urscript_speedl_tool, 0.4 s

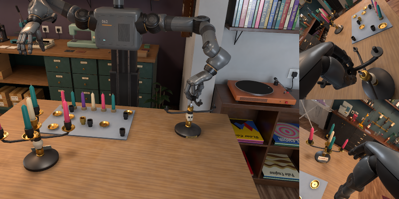R -534 303 1109, 11 98 -16, -18 -14 -97, 96, tips 17 -13 122, 29 106 123, 6 107 125, -18 107 121. L 229 484 1034, -1 100 0, 96 1 28, 21, tips 16 -27 123, 25 -64 124, 6 -65 125, -13 -42 57. Camera 1557, 2 44 90, 100 -3 0

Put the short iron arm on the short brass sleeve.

speedl(in_tool([0.000, 0.000, 0.000, 0.00, 0.00, 0.00]), a=5) # right
rq_move(0) # right
set_thumb([0.000, 0.000, 0.000]) # right
set_index([0.000, 0.000, 0.000]) # right
set_middle([0.000, 0.000, 0.000]) # right
set_ring([0.000, 0.000, 0.000]) # right
speedl(in_tool([0.016, 0.000, 0.003, 0.01, -0.05, 0.02]), a=5) # left
rq_move(238) # left
set_thumb([0.000, 0.000, 0.000]) # left
set_index([0.000, 0.000, 0.000]) # left
set_middle([0.000, 0.000, 0.000]) # left
set_ring([0.000, 0.000, 0.000]) # left
